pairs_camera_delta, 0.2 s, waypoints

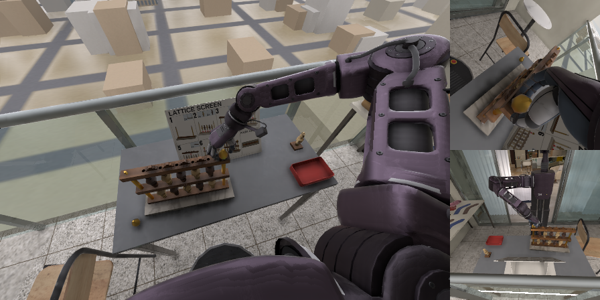R -5 11 535, 9 55 83, -93 35 -14, 37, tips 12 15 104, 20 64 105, 5 63 105, -8 34 55, -18 33 48. Base. Head -15 54. Camera 722, 0 -58 -81

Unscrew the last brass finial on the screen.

position x=-1 y=+0 z=-1 rotation rx=+0.0 ry=+10.9 rz=+16.2 grip=-1 thumb thumb_x=+0 thumb_y=+0 thumb_z=+0 index index_x=+0 index_y=+0 index_z=+0 middle middle_x=+0 middle_y=+0 middle_z=+0 ring ring_x=+0 ring_y=+0 ring_z=+0 little little_x=+0 little_y=+0 little_z=+0 | base forward=+0 left=+0 turn_left=+0.0
